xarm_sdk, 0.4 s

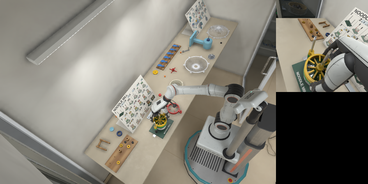R 506 192 116, -17 22 -96, 81 59 -1, 72, tips 23 3 177, 21 128 178, 9 64 89, -14 61 80, -31 60 73. Base. Camera 88 814 1527, 41 -44 -80, -85 -50 -16
arm.set_servo_cartesian([505.5, 192.0, 116.0, -179.7, -16.3, 126.1])
arm.set_gripper_position(447)
arm.move_thumb(22.6, 3.2, 176.7)
arm.move_index(21.1, 127.8, 178.3)
arm.move_middle(9.1, 64.4, 89.0)
arm.move_ring(-14.5, 61.0, 79.5)
arm.move_little(-31.3, 59.9, 72.5)
base.move(0.0, 0.0, 0.0)

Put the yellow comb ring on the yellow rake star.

arm.set_servo_cartesian([505.6, 191.8, 115.2, -179.7, -16.1, 126.0])
arm.set_gripper_position(489)
arm.move_thumb(22.6, -2.4, 176.6)
arm.move_index(21.1, 134.1, 178.2)
arm.move_middle(9.1, 64.0, 89.9)
arm.move_ring(-14.7, 60.7, 80.3)
arm.move_little(-31.0, 59.4, 73.5)
